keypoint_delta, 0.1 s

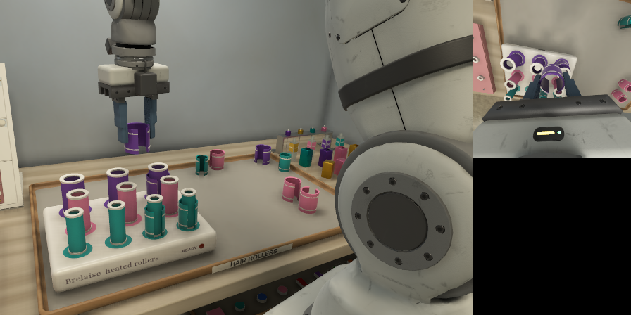R -168 198 623, 0 100 1, 71 -1 71, 44. Camera 376, 2 35 94, 100 -7 0

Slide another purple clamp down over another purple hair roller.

R476508474497500516501501485
